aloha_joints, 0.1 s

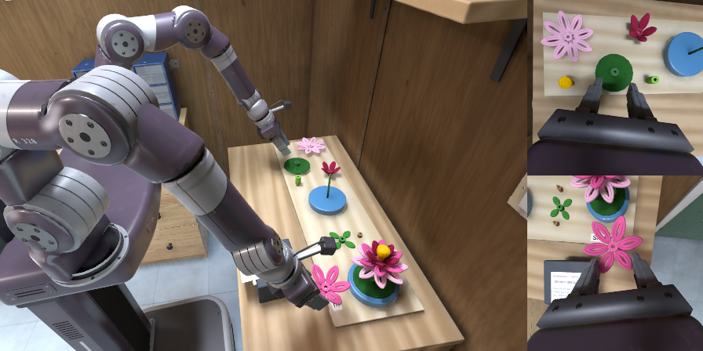R joints 19 -6 83 76 84 15 68, 450 -264 131, 48 10 -87, 21 -98 0, 57. L joints 18 29 49 76 96 15 57, 543 285 109, 50 -11 -86, -22 -98 0, 45. Torso joints 788. Base. Camera 314 -562 699, 13 76 -63, 98 -21 -5
[0.317, 0.501, 0.859, 1.330, 1.671, 0.267, 0.994, 0.48, 0.333, -0.112, 1.446, 1.335, 1.469, 0.255, 1.192, 0.61, 0.788, 0.000, 0.000, 0.000]

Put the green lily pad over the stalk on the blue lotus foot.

[0.296, 0.600, 0.897, 1.187, 1.732, 0.264, 0.962, 0.48, 0.334, -0.113, 1.447, 1.336, 1.469, 0.256, 1.191, 0.54, 0.788, 0.000, 0.000, 0.000]
